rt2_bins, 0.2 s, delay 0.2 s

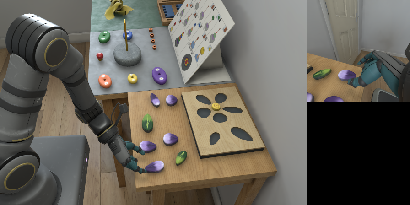R 340 116 50, 70 4 -71, 6 -100 0, 32, tips 12 9 104, 13 70 105, 5 36 62. Base. Camera 355 -326 778, 3 68 -73, 100 -4 0

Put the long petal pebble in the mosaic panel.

0 139 129 122 128 128 128 154 128 128 128 128 128 128 128 128 128 128 128 128
